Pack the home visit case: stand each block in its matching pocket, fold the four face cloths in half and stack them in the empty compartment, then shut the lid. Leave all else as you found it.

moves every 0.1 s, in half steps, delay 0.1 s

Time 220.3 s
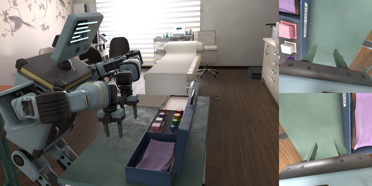C519 R463635499504600498595495470056e431568430 L479635550504600498405505529056e487569627

R489508579502500505500e547492559 L489508579502500505500e478504575
R498508578 L496508579
R505510578501500503500 L503508577501502503500
R507512579501500503503 L507512579501502503503
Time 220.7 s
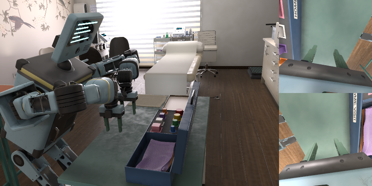C519 R462636515502600499595498470056e439567441 L478637566502600499405502530056e483570640

R508512579 L508512579
R508510579500502500500 L508512579
R507510577e530504572 L508510575501502503500
R507510570e523500567 L505510570
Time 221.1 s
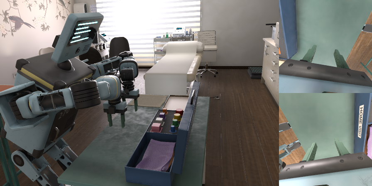C519 R464639534500600499595499469059e449569461 L480640585501600500405501531059e471577662

R505508553502500501500 L505508553
R503504533 L503504533
R502502513 L502502513
hold
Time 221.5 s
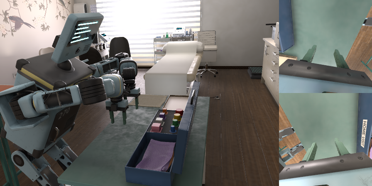C519 R464640543500600500595500469059e452570468 L481641594500600500405500531059e464580669

R500500500
L500500500
hold
B500501500
B500504500
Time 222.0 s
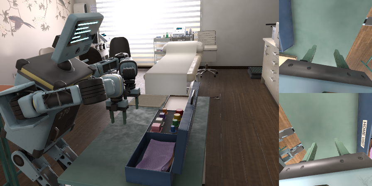C519 R464640543500600500595500469059e452570469 L481641594500600500405500531059e464580669

B500507500
B500509500
B500512500
B500514500
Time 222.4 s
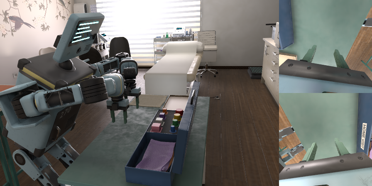C519 R466640546500600500595500469059e453570472 L482641597500600500405500531059e465580673

B500517500
B500519500
B500521500
B500524500
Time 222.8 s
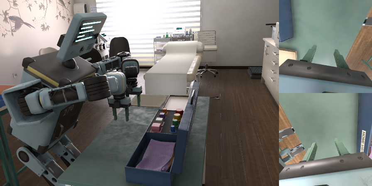C519 R468640554500600500595500469059e455570480 L484641605500600500405500531059e468580681

B500526500
B500527500
B500529500
B500531500
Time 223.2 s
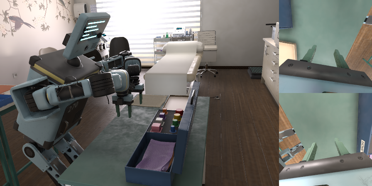C519 R471640566500600500595500469059e459570492 L488641617500600500405500531059e471580692

B500533501
B500534501
B500536500
B500537500
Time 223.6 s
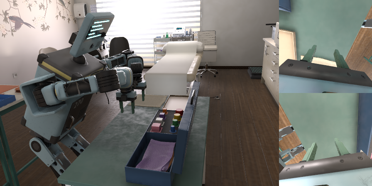C519 R476640581500600500595500469059e463570507 L492641632500600500405500531059e475580707

B500537500
B500538500
B500538500
B500539500
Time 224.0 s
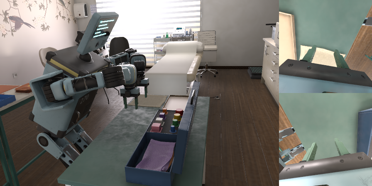C519 R480640597500600500595500469059e468570523 L497641648500600500405500531059e480580723

B500539500
B500539500
B500539500
B500539500
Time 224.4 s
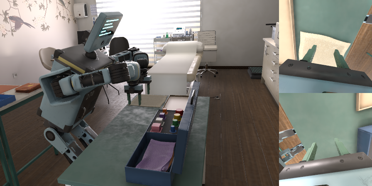C519 R485640614500600500595500469059e473570539 L502641665500600500405500531059e485580740

B500538501
B500537501
B500536500
B500536500
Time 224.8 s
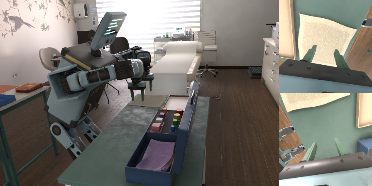C519 R490640630500600500595500470059e478570556 L506641681500600500405500531059e490580756

B500534500
B500533500
B500531500
B500529500
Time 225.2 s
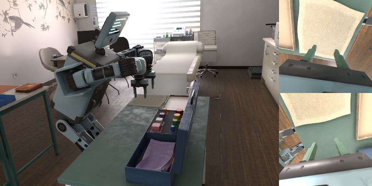C519 R494640644500600500595500470059e482570570 L510641695500600500405500531059e494580770

B500528500
B500526500
B500523500
B500521500
